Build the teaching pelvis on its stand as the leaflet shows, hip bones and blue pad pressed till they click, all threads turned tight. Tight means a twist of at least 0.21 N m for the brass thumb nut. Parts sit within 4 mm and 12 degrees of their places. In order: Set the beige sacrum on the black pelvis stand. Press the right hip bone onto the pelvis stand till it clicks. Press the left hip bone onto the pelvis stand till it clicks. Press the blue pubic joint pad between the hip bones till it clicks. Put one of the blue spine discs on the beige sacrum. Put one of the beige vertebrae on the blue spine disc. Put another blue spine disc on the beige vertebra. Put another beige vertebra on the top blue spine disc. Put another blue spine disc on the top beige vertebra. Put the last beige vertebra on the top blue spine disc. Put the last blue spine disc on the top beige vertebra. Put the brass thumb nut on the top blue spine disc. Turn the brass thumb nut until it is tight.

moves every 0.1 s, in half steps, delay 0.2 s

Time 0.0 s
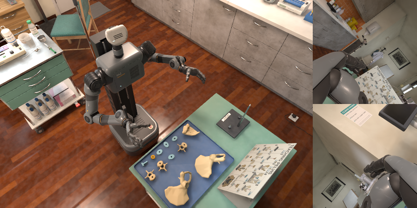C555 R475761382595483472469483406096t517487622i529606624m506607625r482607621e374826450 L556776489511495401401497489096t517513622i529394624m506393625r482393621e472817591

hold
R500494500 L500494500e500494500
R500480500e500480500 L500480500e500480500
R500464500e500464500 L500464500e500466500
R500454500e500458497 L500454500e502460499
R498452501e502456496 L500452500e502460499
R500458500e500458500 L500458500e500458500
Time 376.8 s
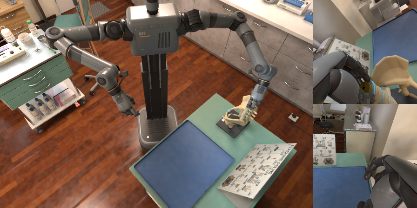C555 R466728400543589517526506404028t517516608i527577609m506543574r487540567e368673472 L633773434498600495542505591022t518471624i525433625m506434624r487458557e613699535

L502500499500494500500t500499500i500501500m500501500
L502500499502480499500t500501500i500499500m500499500
L500502500502466499500t500502500i500498500m500498500
L501502502502454499500t500502500i500497500m500497500
L501502502500444500500t500502500i500496500m500497500e500460518
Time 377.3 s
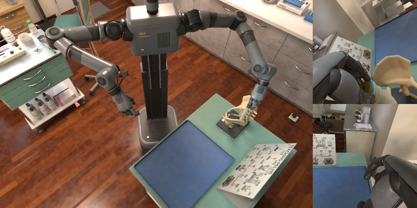C555 R466729400543589517526506404028t517516608i527577609m506543574r487540567e368673472 L634772434499600495532505595024t518473624i525432625m506433624r487458557e613696537

L497502500500442500500t500505500i501494500m500496500r500501503e490498529
L494502499500440500500t499504500r500501505e478548539
L497502500500432500500m500498501r500502506
L499500498499426498500i500501500r500501506
L500498497499416498500t499501500
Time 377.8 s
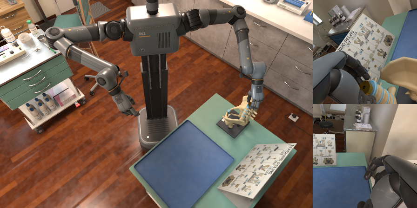C555 R465729400543589517526506404028t517516608i527577609m506543574r487540567e368673472 L633773434500600496480504598034t518478624i526426625m506428624r487459561e609701545

L497500497500402497500i500502499r500500503
L499500496502392499500
L499498496502388499500
L499500496502402499500
L497500497502430499500e488540432
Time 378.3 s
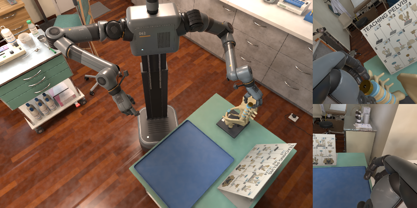C555 R465728400543589517526506404028t517516608i527577609m506543574r487540567e368673472 L634772434502600496412504548035t517479624i526428624m506428625r487460566e599728536

L497500500503462500500
L500500503503484500500
hold
hold
hold
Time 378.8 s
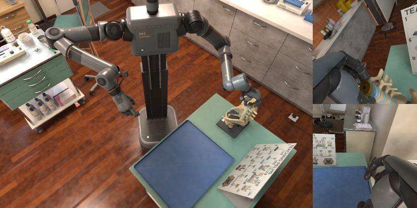C555 R466729400543589517526506404028t517516608i527577609m506543574r487540567e368673472 L633772434503600498400503504035t517479624i526428624m506428625r487460566e597733527

Lt500495500i500503501m500505500
Lt500494500i500504501
Li500505500m500506500
Lt500495500i499507500m500506500
Lt500496500i499507500m500506500
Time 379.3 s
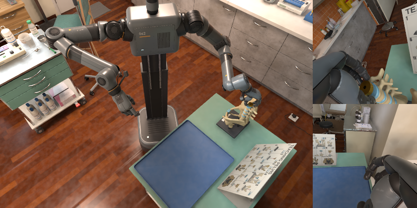C555 R466729400543589517526506404028t517516608i527577609m506543574r487540567e368673472 L633772434503600498400503504027t517474624i526431625m506432625r487460566e597733527

Lt500497499i500502499m500502499
Lt501485495i499507497m500507496r500499498
Lt503473490i499513495m500512494r500500497
Lt503469487i499516494m500515493
Lt503470488i499516495m500514494r500500497
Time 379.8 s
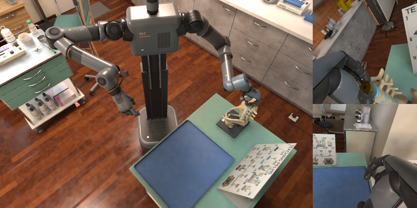C555 R466729400543589517526506404028t517516608i527577609m506543574r487540567e368673472 L633773434503600499400503504020t517471623i525434625m506435624r487460565e597733527

Li499517495m500515494r500500497
hold
Lr500500497
hold
hold
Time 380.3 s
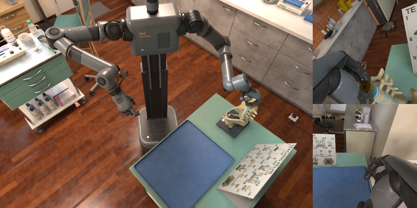C555 R466729400543589517526506404028t517516608i527577609m506543574r487540567e368673472 L633773434503600498400503504019t517470623i525435625m506436624r487460561e597734526

Lm500514494r500499498
L498498501
hold
Lr500499499
hold
L498498501500502500500
L498498501500518500500
L498500501500540500500
L498500501500550500500
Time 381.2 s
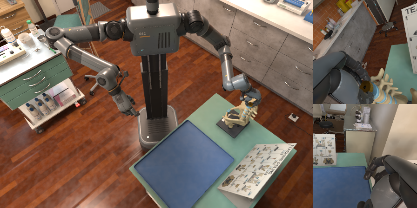C555 R466729400543589517526506404028t517516608i527577609m506543574r487540567e368673472 L633773434503600498400503509019t517470623i525434625m506436624r487458557e597733528

L498500501500552500500
L499500498500536500500e510472534
L497500497498516501500
hold
hold
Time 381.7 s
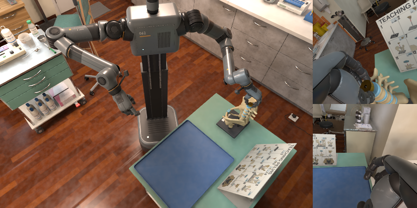C555 R466728400543589517526506404028t517516608i527577609m506543574r487540567e368673472 L634772434503600497409504542018t519470623i525433625m506437624r487458557e600726537

L497500497500500500500t499471488i499518493r500499499
hold
L497500497500502500500
L497500500500528500500
L498500501500558500500
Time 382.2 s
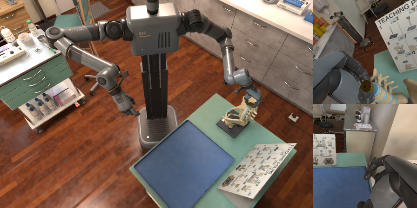C555 R466728400543589517526506404028t517516608i527577609m506543574r487540567e368673472 L633772434503600497410504543018t517470623i525434624m506437624r486457556e600726537

L498500501500550500500
hold
L497500500498504501500
L497500500
hold
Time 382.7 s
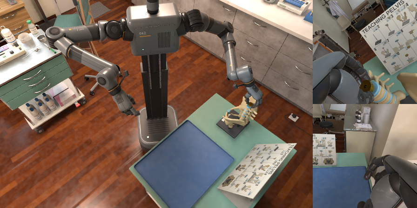C555 R466728400543589517526506404028t517516608i527577609m506543574r487540567e368673472 L634772434503600496426505567018t517469623i525434624m506436624r486457556e601720543

hold
L500502500500534500500
L501502502500562500500e528434521
L501500502500546500500
L500500500500518500500
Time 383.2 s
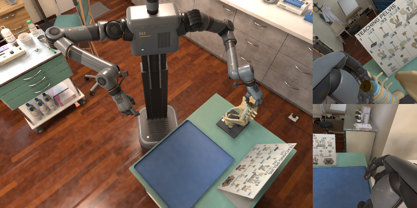C555 R466729400543589517526506404028t517516608i527577609m506543574r487540567e368673472 L634772434502600495443505582018t517469623i525434624m506437624r486457556e604714546

hold
hold
L498502501501534502500
L500502503501562502500
L500502503500548500500
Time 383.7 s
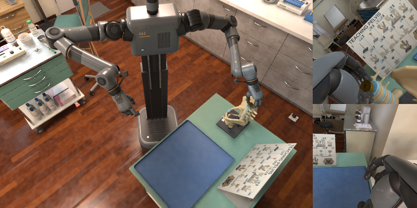C555 R466728400543589517526506404028t517516608i527577609m506543574r487540567e368673472 L634772434501600496457505590018t517469623i525433624m506437624r486457556e607708546

hold
hold
hold
hold
L500502503501526502500
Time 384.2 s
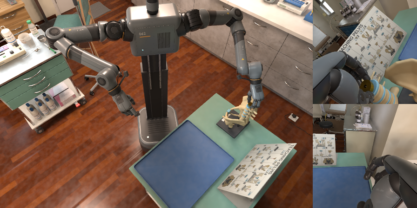C555 R466729400543589517526506404028t517516608i527577609m506543574r487540567e368673472 L634772434501600495477505597018t518469623i525433624m506437624r486457556e610699545

L503502503501550502500e521446469
L501502502500550500500t499472489m500512495
L498500501500530500500
hold
hold
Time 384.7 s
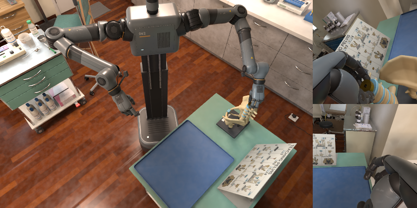C555 R466729400543589517526506404028t517516608i527577609m506543574r487540567e368673472 L634773434500600495505505600018t518469623i525432625m506437624r486457556e613692540

hold
L498500501500524500500
L498500501500544500500
L498500501501534502500t498473489i498521493
L496500501
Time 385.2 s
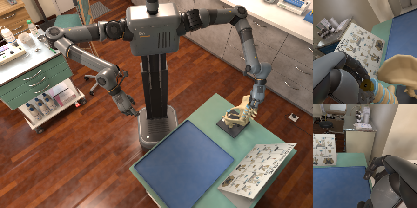C555 R466729400543589517526506404028t517516608i527577609m506543574r487540567e368673472 L635772434500600495520505598017t515468623i525431625m506438624r486457556e613694538

L493500504500504500500t504474490i498522493m500508497
L493500504
hold
hold
L498498501500500500500
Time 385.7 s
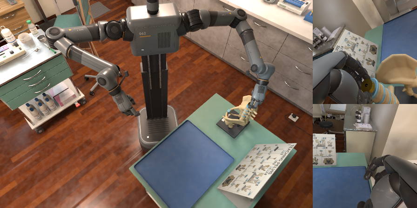C555 R466729400543589517526506404028t517516608i527577609m506543574r487540567e368673472 L635773434499600494526506596016t514468622i525431625m506439624r486457556e613696538

hold
Lt505474489i498523492
hold
L500500500500500500500
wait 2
Lt506474490
